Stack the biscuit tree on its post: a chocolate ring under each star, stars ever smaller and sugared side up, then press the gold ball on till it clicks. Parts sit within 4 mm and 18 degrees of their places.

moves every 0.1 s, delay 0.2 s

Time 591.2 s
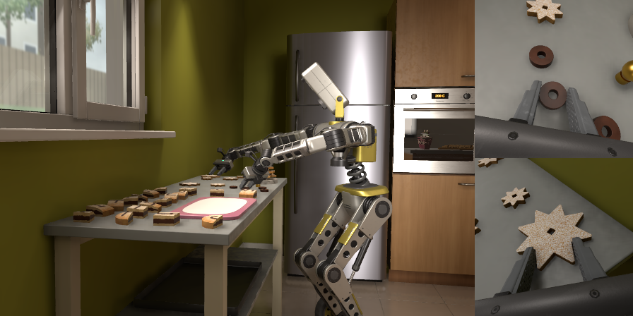C503 R462561913451553431418500558051e553512923 L505561768458564564583500555035e591505704

R500501500500500499497
hold
hold
R500492500 L500492501
R501482500500500500500 L501482503
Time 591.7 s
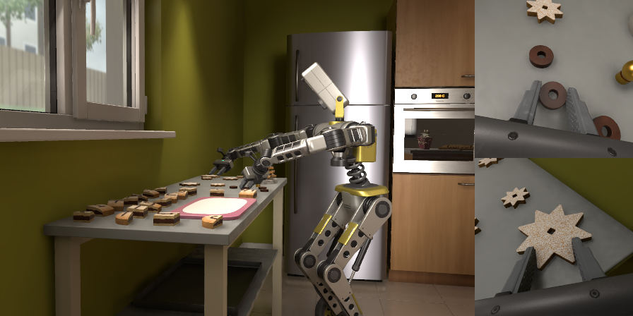C503 R462561913451553431418500558049e553512923 L505561768458564564583500555035e591506704

R505467498500498500500 L505469510500501500500
R510457494500495500500 L510461519500502500500
R520456488500491500500 L514459528500503500500
R530460482500487500500 L517462534500504500500e498468505
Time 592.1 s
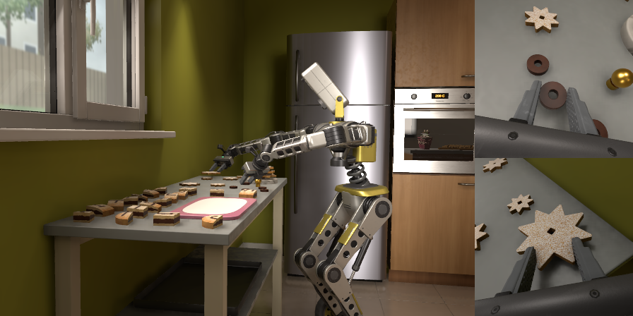C503 R463554912452553430418500557049e556508926 L506554770458564564584500555035e592501703

R536467478500484500500 L519464538500504500500e496469508
R539474476499482500500 L519464538500504500500e496470510
R541477475499481500500 L518464538500504500500
R542478475500481500500 L518465538500504500500
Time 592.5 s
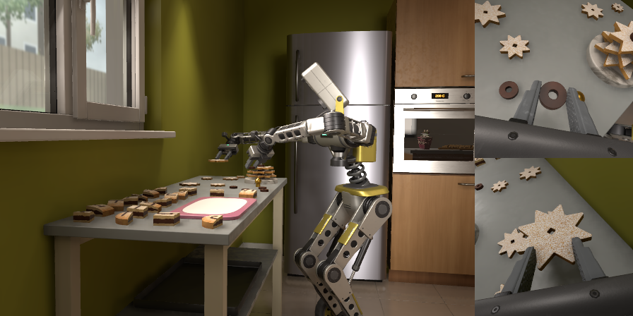C503 R475537905465553423409500542049e564502932 L513537784461564566586500551035e591488705

R542478476500481500500 L518465538500504500500
R541477475499481500500 L518464537500504500500
R541477475499481500500 L519464537501504500500
R541477475500481500500 L519464537501504500500
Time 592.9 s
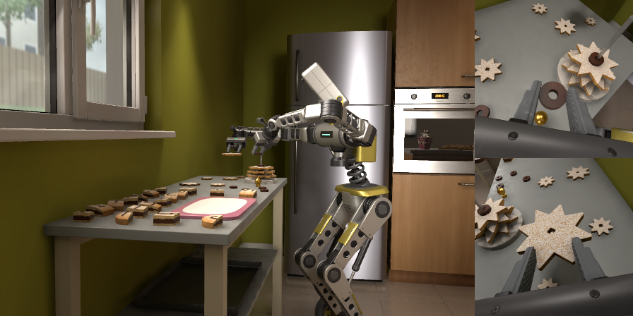C503 R492527894487554417401500516049e572500936 L521522800465565568589500546035e589476711

R541477476500481500500 L518465537500504500500
R541478476499481499500 L516467535500503500500
R541478476499482499500 L512475526500502500500
R541477475499482500500 L508483517501502500500
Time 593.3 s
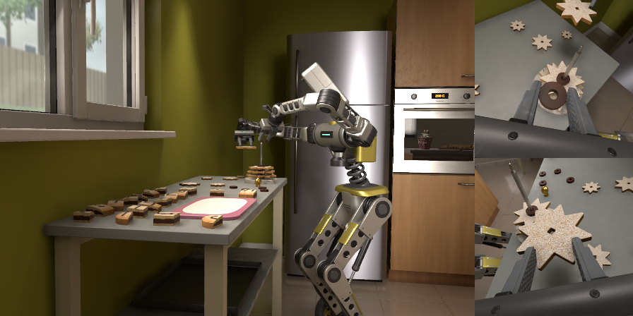C503 R510517884510554416401500488049e575499937 L529506816469564570591500541035e588465719

R540477476500482500500 L504492508
R537479478500483499500 L501498502
R527484483500487499500
R518490489499491500500
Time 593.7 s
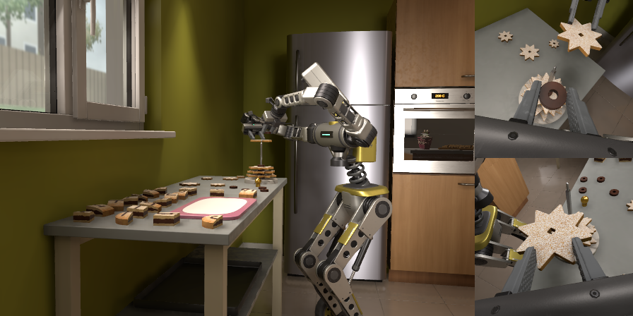C503 R528507873532554422407500462049e576499937 L533498824471564571592500538035e587460724

R509495495
L500500500
hold
hold
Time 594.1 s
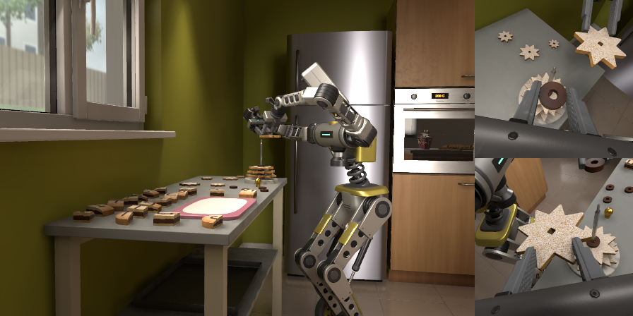C503 R536503868543553427414500449049e574499937 L533498824471564571592500538035e587460724

hold
R496500494 L498500504
R492500486 L496500509
R486500475500501499500 L493500517
R482500466 L490500524
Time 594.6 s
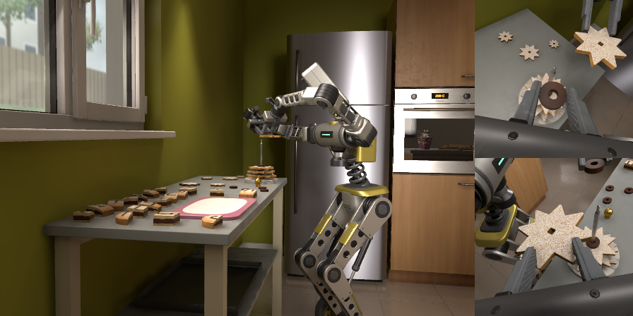C503 R536502867543553427414500450049e573499936 L533498825471564571592500538035e587460725

R479500461 L489500527499500500500
R479501462500501500500 L489500526
R484502471 L492502520
R490505482 L495505513
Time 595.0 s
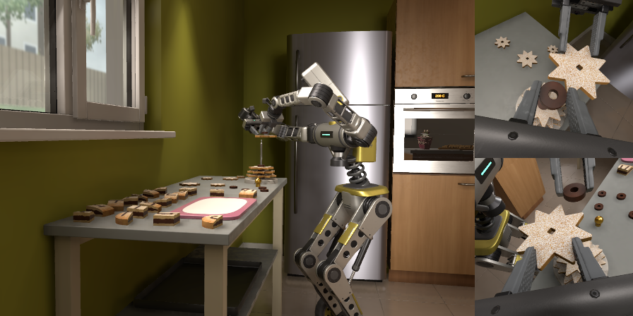C503 R528503854543553427413501450049e562499931 L529498834471565571593500538035e582460733

R496508492 L497510506
R499511498 L499514501
R500512500 L501517500
R500513500 L501516500
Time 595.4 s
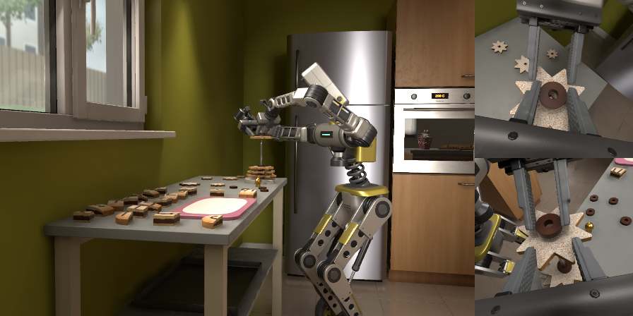C503 R524505845542553426413501451049e555500926 L526500840471565570592500538035e579460739

R500513500 L500515500
R500514501 L500515500
R500521500 L500520500
R500528499 L500528499
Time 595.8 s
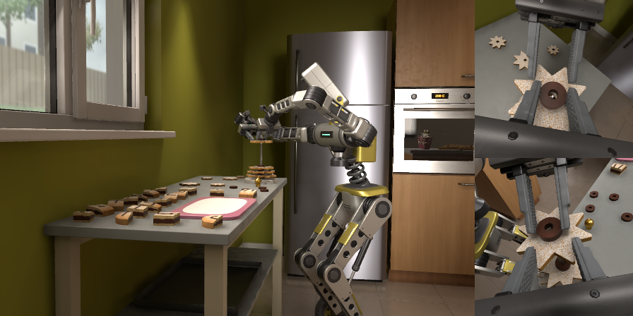C503 R524510845542553426413501451049e556501927 L526507840471565571592500538035e578462739

R500533500 L500533499
R500535500 L500535499
R500535500 L500535500
R500534500 L500534500
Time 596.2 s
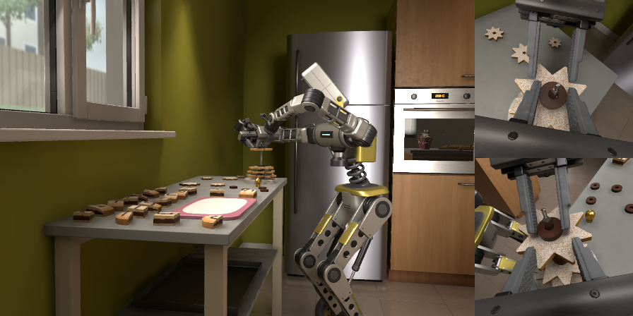C503 R524521845542553426413501451049e558503928 L526519840471565571593500538035e576465740

R500528500 L500528500
R500520500500500500511 L500520499500500500512
R500510500 L500510500
hold
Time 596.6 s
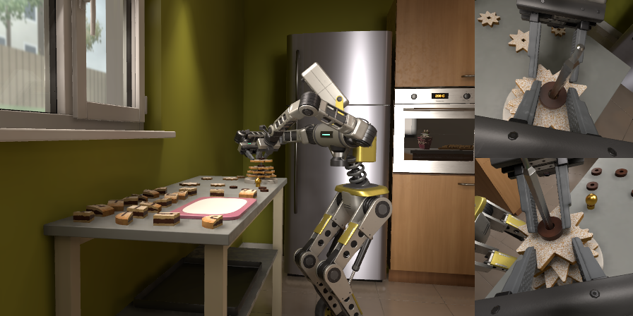C503 R524536845542553426413501451049e559505928 L526533840471565571592500538035e573469742

hold
hold
hold
R496495506 L502496494
R489491511500501500540 L506492486
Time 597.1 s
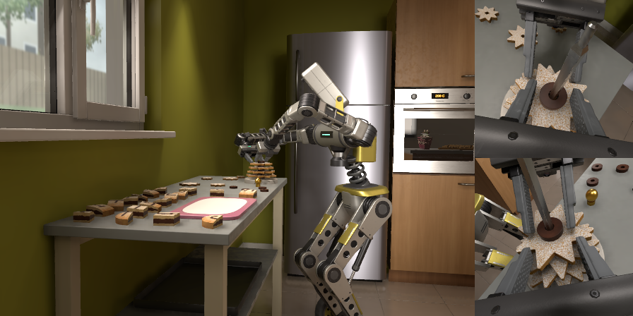C503 R524538845542553426413501451060e559506928 L526535840471565571593500538047e572469743

R478486511500505501540e497494499 L512489474
R469483507501509501540 L517488465
R463486494502514501521 L521490458e526492459
R460492481502517500500 L523495456
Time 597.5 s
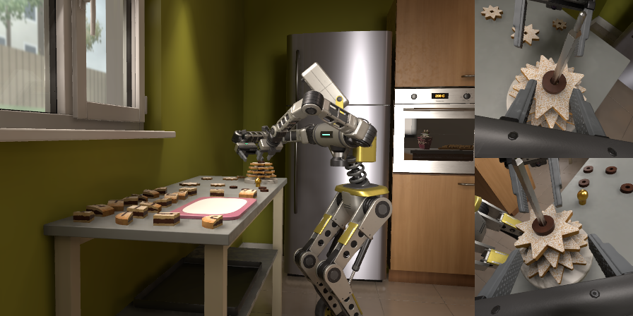C503 R517534849538553424411500455100e558505928 L530532832471564571592500538047e576467737

R460495475502519500500 L523500457
R460496473502520501500 L522502460
R460498473502520501500 L518502470
R460501473502519501500 L511502481
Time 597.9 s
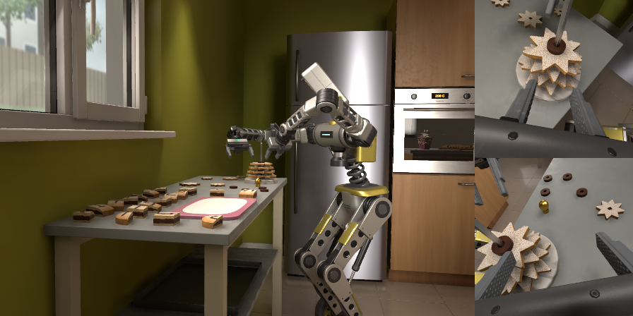C503 R500530841518556419402501479110e552504924 L539530814471564571592500538047e587466719

R459504474502519501500 L505501491
R459506473502520500500
R460509473502520500500e484496480
R460512474502520500500
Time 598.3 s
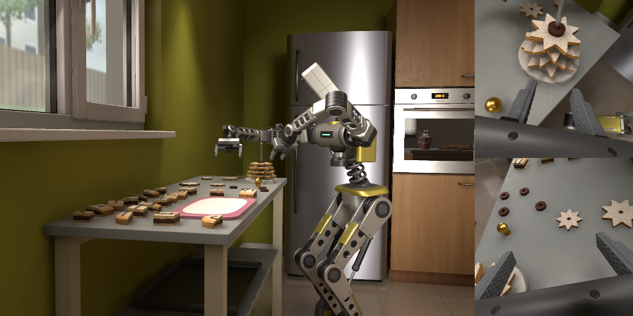C503 R482531830494558419400500507110e545505917 L544530806471564571593500538047e595469710

R460515474502520500500
R460519473502519500500
R459521473502519500500
R460522474502520499500
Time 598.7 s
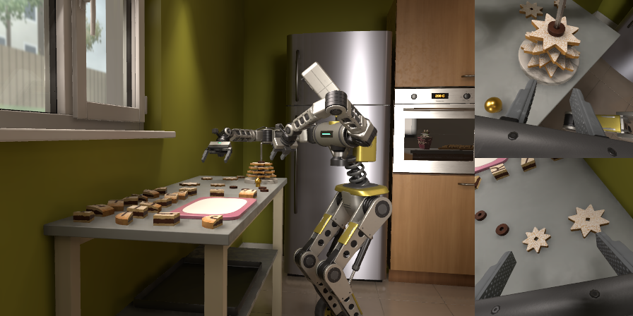C503 R465536819472561426406501535110e538504907 L544530806471565571593500538047e595469710

R461521475502519499500
R463520476502518499500
R471517482502514500500
R481511488501510500500
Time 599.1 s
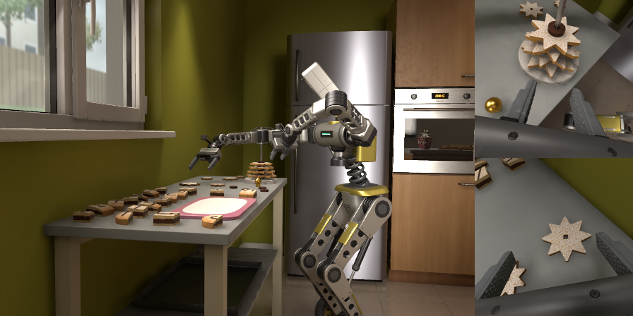C503 R448545808455564438419501559110e530504890 L544530806471565571593500538047e595469710

R491506495
hold
hold
hold
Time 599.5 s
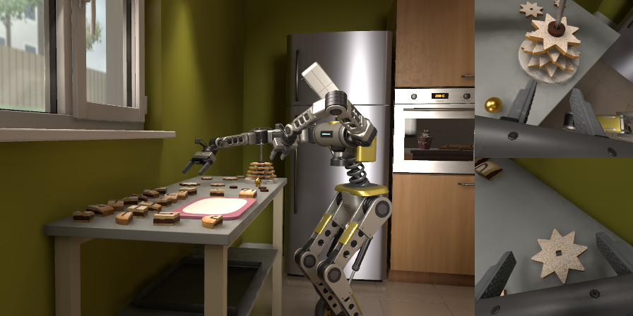C503 R441549803448564444427500569110e527505877 L544530806471565571593500538047e595469710

R505496501
R512490503500499501500
R522480507499498501500
R531473509499497501500e509477536 Le501500500
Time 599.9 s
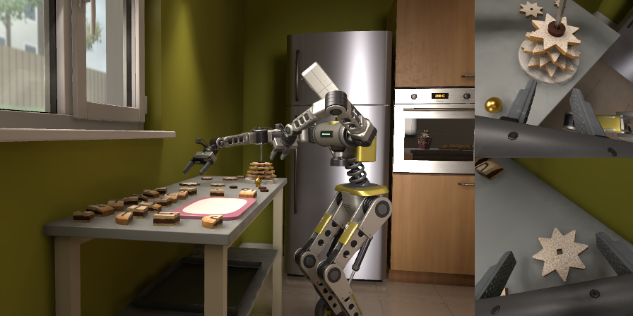C503 R443548804448564444427500568110e527504878 L544530806471565571593500538047e595469710

R537469510499497501500
R539468509498496501500 L500500500
R539467510498496501500
R539467510498496501500
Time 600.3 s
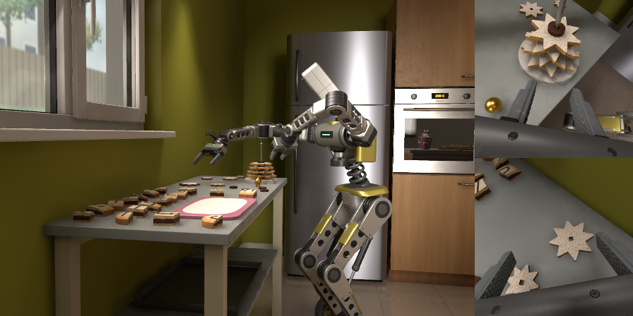C503 R456536807449562441424500566110e531496892 L544530806471565571593500538047e595469710

R539466510499496501500
R539467510499496501500
R539467510498496501500
R539467510498497501500e519491523
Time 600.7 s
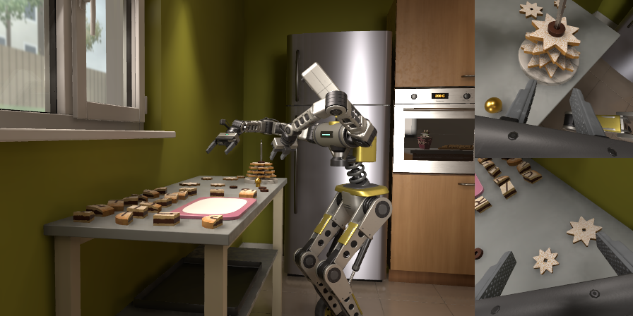C503 R473522812451560437421500561110e538490906 L544530806471565571593500538047e595469710

R539466510498497501500
R539466509498496501500
R539467510499496501500
R538468510499496501500
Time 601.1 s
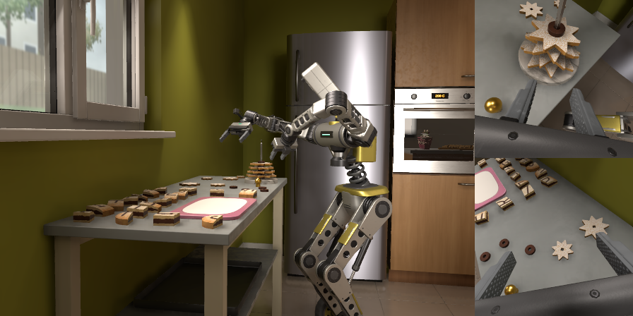C503 R490508816452557433418500558110e546487916 L544530806471564571593500538047e595469710

R537468509498496501500
R535470509498496501500
R527478507
R517486504500498500500
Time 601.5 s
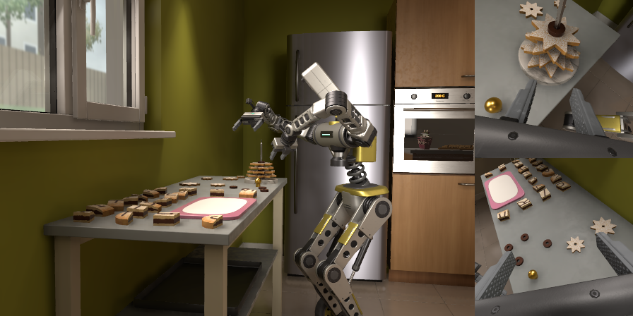C503 R506494820455554429415500553110e553487923 L544530806471565571593500538047e595469710

R508493501
hold
hold
hold
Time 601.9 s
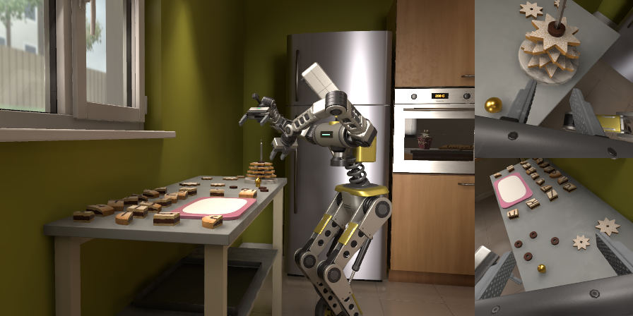C503 R512489821456553427414500551110e556486925 L544530806471565571593500538047e595469710

B501500505
B504500518
B509500536
B513501552
R499500498 B515501560
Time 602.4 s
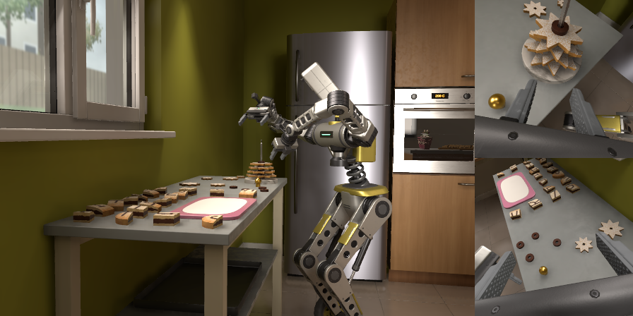C503 R511488817459553426412500548110e553486923 L543530803468565569591500541047e596469709

L500500499 B514501560
B512500552
B509500538
B505500519
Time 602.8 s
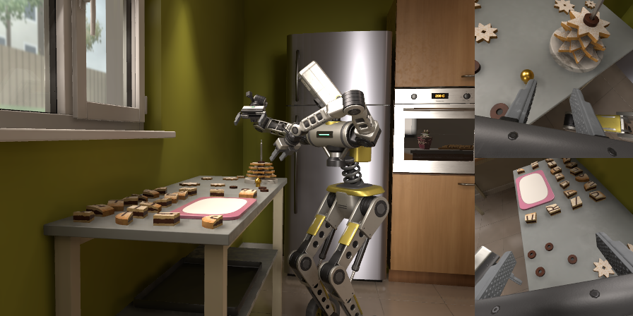C503 R508489793473553420405500532110e531486906 L542530785457565563583500556047e610469702

R500500502
L500500501
hold
hold
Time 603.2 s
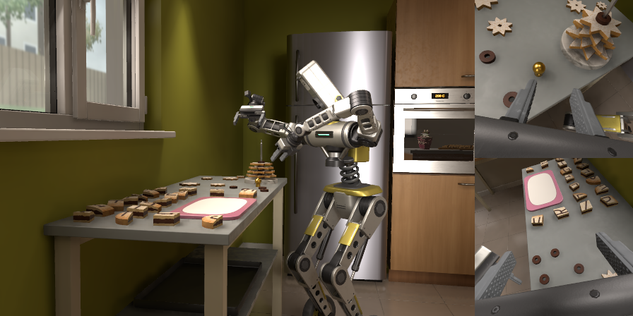C503 R507489787477553419404500527110e523486898 L542530780454564561580500560047e616469700

hold
hold
R494506502501501500500 L493503499500499500500
R486513503501503499500 L484506498499498499500
R474523506502505498500 L470512496498497498500
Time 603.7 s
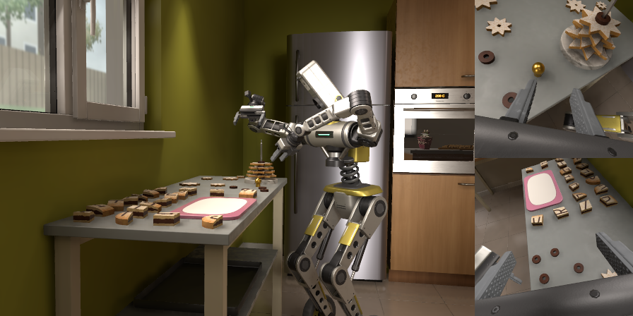C503 R507489787477553419404500527110e523486899 L541530780454565561580500561047e616469700

R466530508504507498500 L459516495497495498500
R461535509505508499500 L453519494497494497500
R460537510505509499500 L452519494497494497500
R459537510504509498500 L451519493497494498500
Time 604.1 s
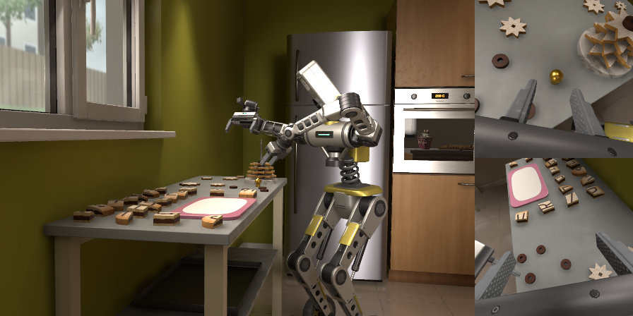C503 R496499790471558423406500535110e523489900 L527536779452568556576500565047e607471704

R459537510504509498500 L451518493497494498500
R459536510504508498500 L452518493497494498500
R460536510504508498500 L456517494498494498500
R460536510504509498500e493501490 L466513495498495498500
